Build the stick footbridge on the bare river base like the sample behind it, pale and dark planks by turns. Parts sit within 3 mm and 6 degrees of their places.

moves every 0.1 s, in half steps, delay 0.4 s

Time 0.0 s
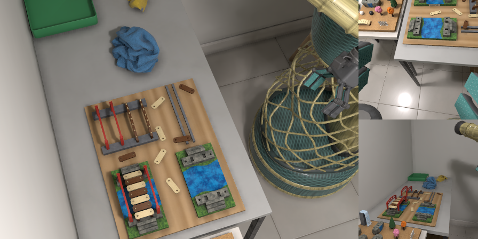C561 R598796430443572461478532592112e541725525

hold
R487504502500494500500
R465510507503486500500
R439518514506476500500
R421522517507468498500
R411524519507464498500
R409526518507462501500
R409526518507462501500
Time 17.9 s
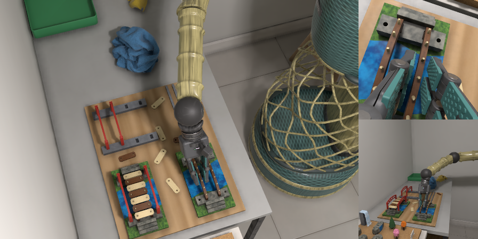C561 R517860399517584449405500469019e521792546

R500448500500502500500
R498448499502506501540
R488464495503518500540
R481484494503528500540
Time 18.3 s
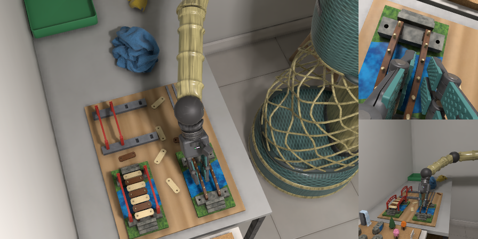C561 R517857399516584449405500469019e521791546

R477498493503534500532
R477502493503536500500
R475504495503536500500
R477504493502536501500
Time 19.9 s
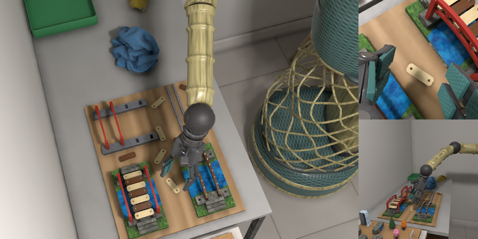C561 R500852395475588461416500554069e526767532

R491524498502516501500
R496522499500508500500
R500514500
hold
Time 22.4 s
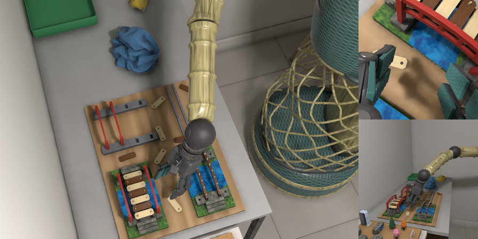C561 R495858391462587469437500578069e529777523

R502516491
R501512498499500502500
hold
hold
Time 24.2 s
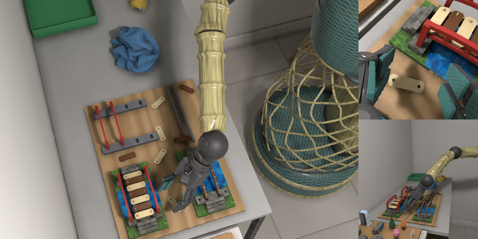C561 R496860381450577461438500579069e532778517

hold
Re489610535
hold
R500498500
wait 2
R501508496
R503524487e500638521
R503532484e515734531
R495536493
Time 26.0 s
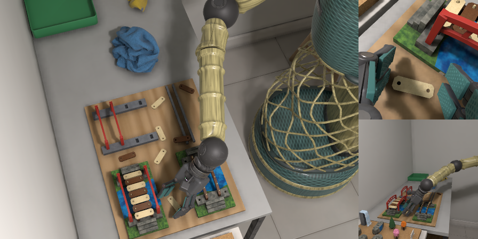C561 R497867378450577461438500578069e535809520

hold
hold
hold
R500498500500500500478
hold
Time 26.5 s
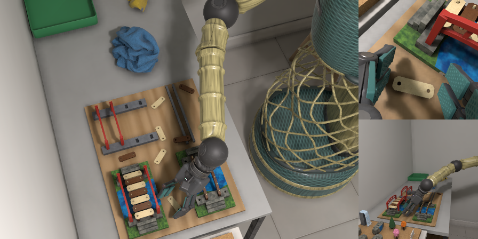C561 R497867378450577461438500578069e535809520

hold
hold
hold
hold
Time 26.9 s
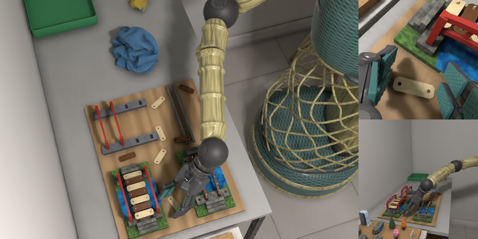C561 R497866378450577461438500578057e535809520

hold
hold
hold
hold
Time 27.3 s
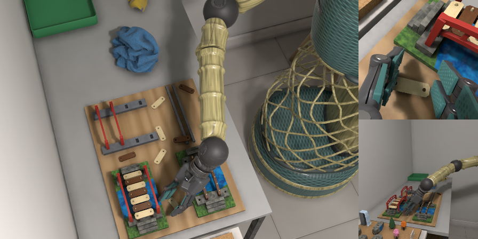C561 R497866378450577460438500579047e535808520

R500500500
hold
hold
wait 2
R500500500500500500522
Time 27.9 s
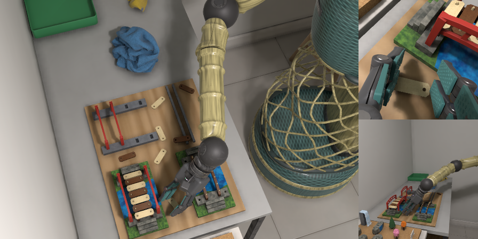C561 R497866378450577460438500578047e535809520

hold
hold
hold
R501500498
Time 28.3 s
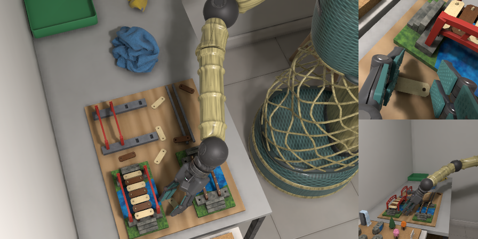C561 R497866378450577461438500578047e535808520

R503500497500498500500
R504500493500496500500
R502504494
R501508498
R500506500
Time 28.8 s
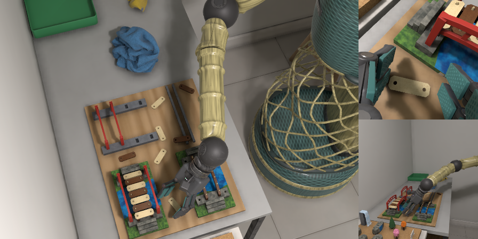C561 R497866378450577461438500578069e535809520

hold
hold
R502500501500500500478
hold
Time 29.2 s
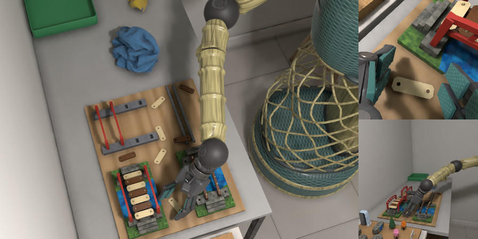C561 R497867377451577460437500577069e535809519

hold
hold
hold
hold
R498476499500500500490
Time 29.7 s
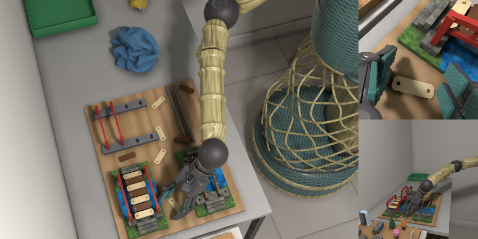C561 R497867377451577460437500577066e535809519

R500452500500498500500
R505436512499490502500
R512434523497480503500
R514450533493472505500
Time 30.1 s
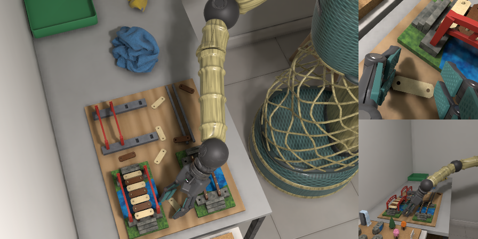C561 R497867377451577460437500577057e535809519

R517470538493468505500
R519482540493466505500
R520486538492464504500
R522490539490464505500
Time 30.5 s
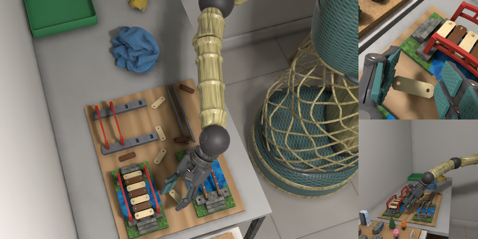C561 R499853380454576454429500571057e531803525

R520492541490464505500e479508577
R520492541490464502500e482506577
R522494539492464501500e486504569
R520496541490464502500e487498568
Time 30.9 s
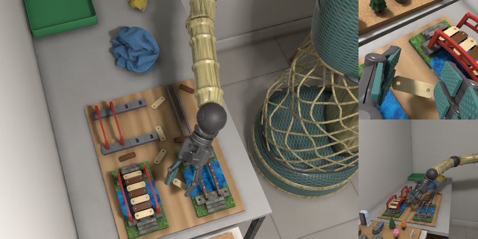C561 R503849389464571439414500550057e524802542

R522496539490464502500e490496562
R522496539490464499500
R520498538490466499500
R517500538490466499500
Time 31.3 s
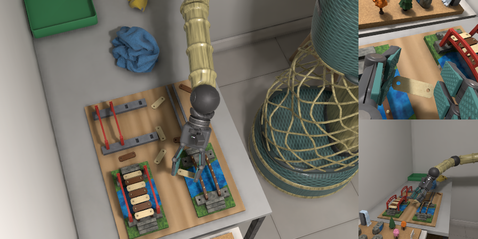C561 R507848397478566428404500529057e520802558

R517500535493468499500
R517502535493470499500
R517508533491470498500
R515512529491472498500
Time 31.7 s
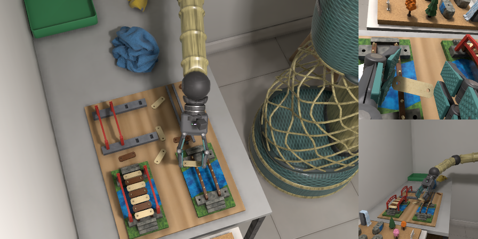C561 R512847406499560420400500501057e518801571

R513516524494478498500
R510520516496486499500
R505522507
R502514501498498499500
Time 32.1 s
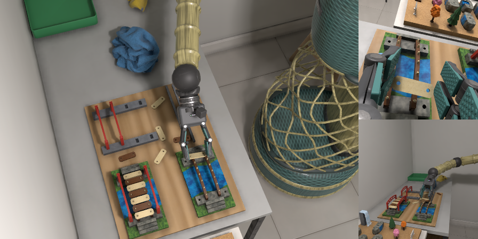C561 R515848414518555418402500478057e519809579

hold
hold
hold
R499500502502500501500
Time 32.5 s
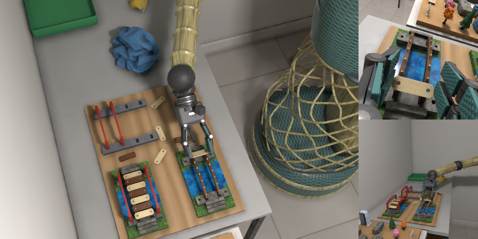C561 R517852417526552419405500470057e521818582

R497502503503500503500
R499504502
R501506498
R503508497
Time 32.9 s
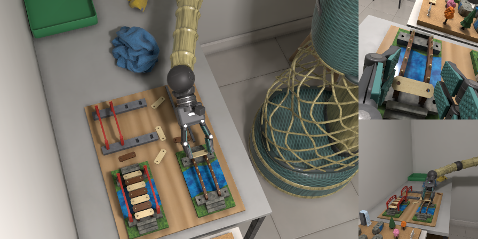C561 R517852417526552419405500470057e522820582

R501508498
R500508497
R501510496
hold
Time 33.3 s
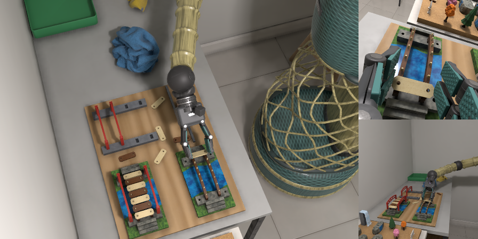C561 R517853417526553419405500470057e522819582

hold
hold
R500500500500500500510
R500500500500500500508
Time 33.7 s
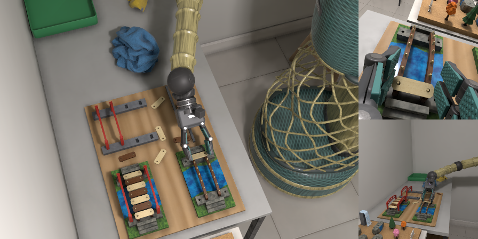C561 R517855416526553419405500470057e522820581

hold
hold
hold
hold
R497488503504502501500
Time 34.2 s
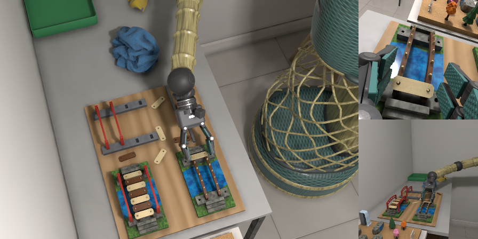C561 R517855416526553419405500470066e522820581

R494478508510504501504
R487484518518506500500
R481498526527510502500
R474506531531510503500
R474508531533510502500
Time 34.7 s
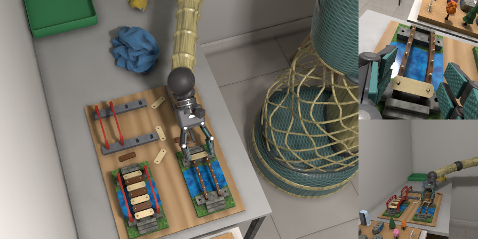C561 R517854417525554420405500470065e521818581

R474510531533510499500
R474510531533510499500
R475510529531510500500
R478512529528508500500
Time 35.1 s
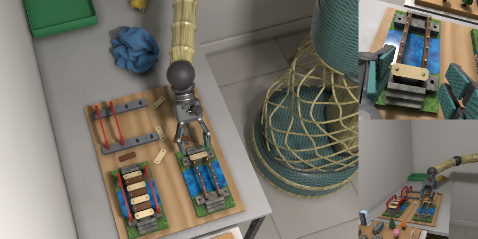C561 R514853421520566427403503476069e517803581

R482514524525506498500
R485516518520506498500
R491518511514504499500
R495518506
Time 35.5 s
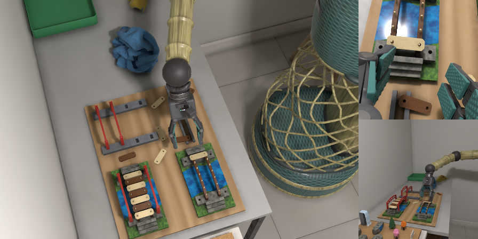C561 R508855428516581444402508485069e516790577

R499510502503500500500
R500504500
hold
hold
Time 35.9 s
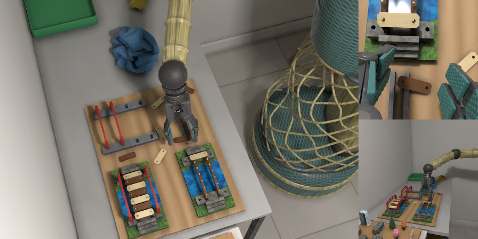C561 R504858433514589457401511491069e516785573

R501516498502500501500
R501532498504500501500
R501532498
R501524498
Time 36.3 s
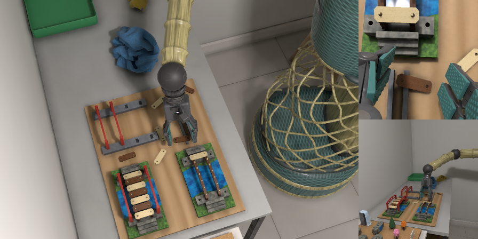C561 R504860433514590459401512492069e516786573

R500512500
R500504500
hold
hold
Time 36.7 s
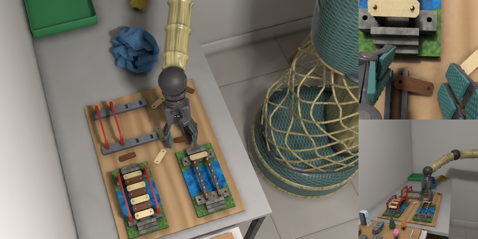C561 R504865433514591461401512492069e516788571

R500500500500498500478
hold
R500500500500500500500
hold
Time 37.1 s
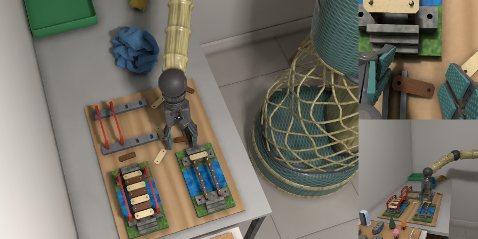C561 R504867433514591461401511492069e516789570

hold
R500502500
hold
hold
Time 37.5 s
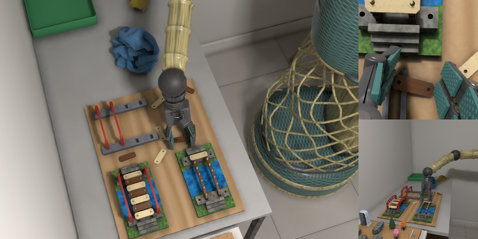C561 R504867433514591461401512491057e516789570

R503476497499500502500
R508452488495498503500
R525442464485492508500
R543448440476486513500
R552456429471484515500
R550464432471484515500
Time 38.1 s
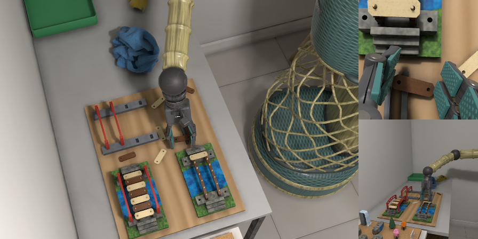C561 R504863432513591460401511491057e516787571

R543476442474486512500
R534486453479488509500
R520500470485492506500
R511510483492496504500
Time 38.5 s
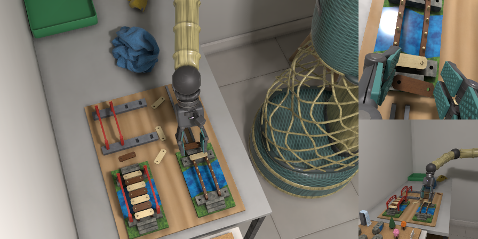C561 R513853419509584446402498480057e516785569

R505510494
hold
hold
R502502501500498500500
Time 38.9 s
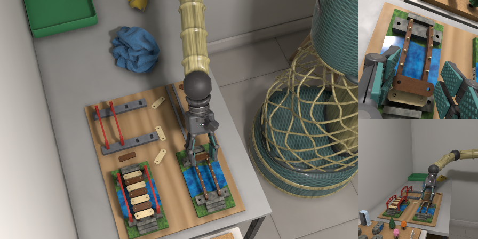C561 R519851411509577436404489474057e516788566

hold
R500502500499498502500
R500504500
R500506500500500500500
R500508497
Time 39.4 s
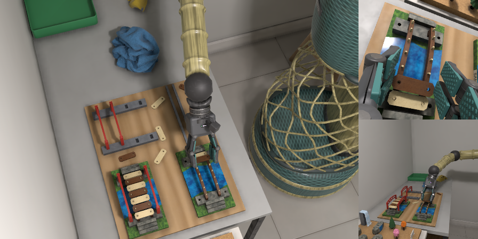C561 R520852410509576436404489473057e517789566

R500510497
R501510498
R501506498
hold
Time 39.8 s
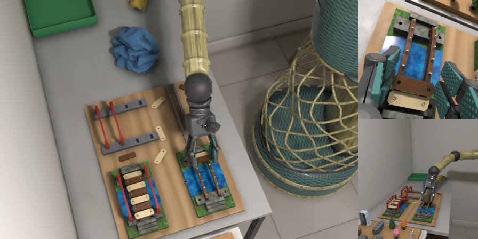C561 R520853410509576436405488472057e517790566

hold
R500502500500500500510
R500502500500500500508
hold
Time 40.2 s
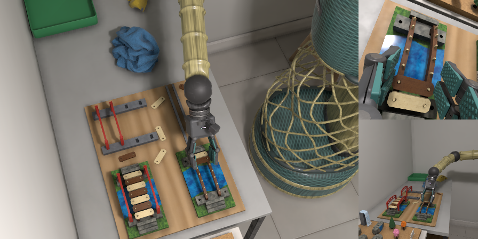C561 R520854410509576436405488472057e517791565

hold
hold
hold
R498478506500498500500
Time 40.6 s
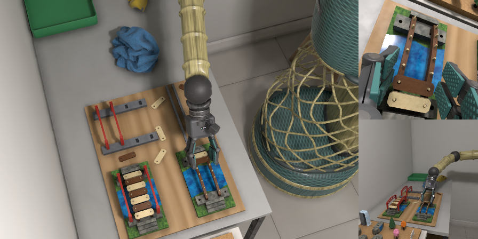C561 R520855410509576436405488472066e517791565

R490460518503496500500
R470468551506488500500e495496543
R454490579508480499500e497518560
R446508595510476498500e498524564
R444512597510476498500
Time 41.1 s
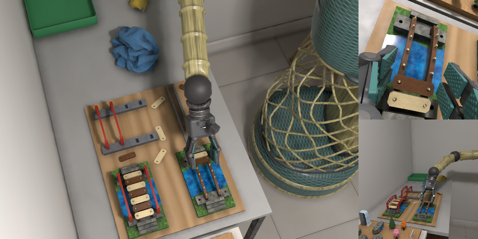C561 R520854410510576436405488472065e517790566

R447516594511476499500
R447516594513476500500
R443518596513476500500
R446516595513474500500
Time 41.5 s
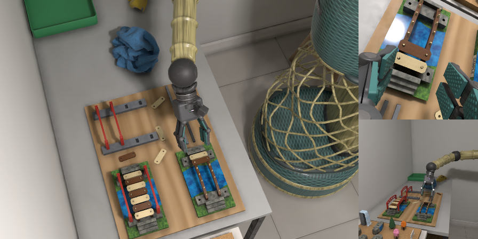C561 R511849425518579442409491459065e516791577

R447516594513476500500
R448518590512478502500
R455520578509480502500
R464522561509482502500
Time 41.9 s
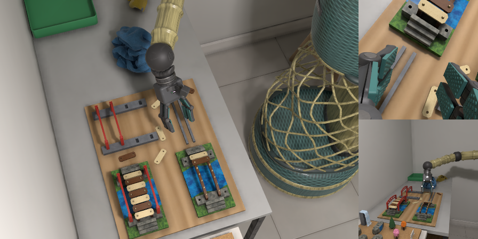C561 R501852443526583451416494445065e516794588

R478524539
R489522519504494501500
R496514507
hold
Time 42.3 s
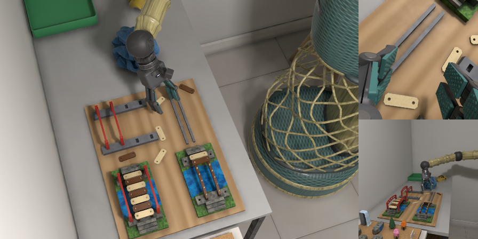C561 R488857465533587464428498430065e517794595

hold
hold
R501516498
R501532498
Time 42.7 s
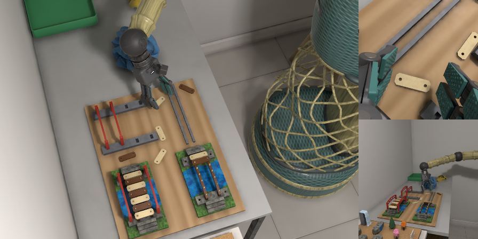C561 R485861471535588469433500426065e517794596

R500534500
R500524500
R500512500
hold
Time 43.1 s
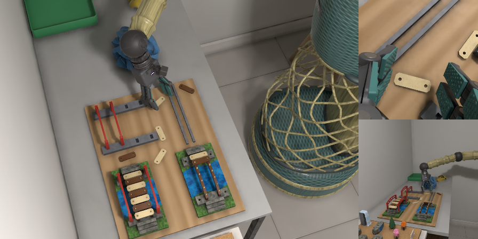C561 R485863471535588469433500426065e517795596

hold
hold
R500500500500500500482
hold
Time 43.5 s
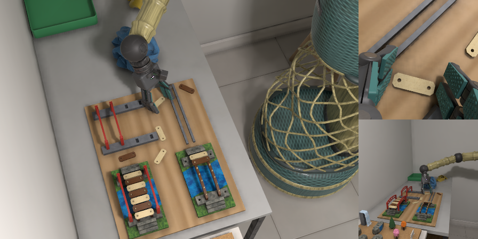C561 R485868471535588469433500426065e517798595

hold
hold
hold
hold
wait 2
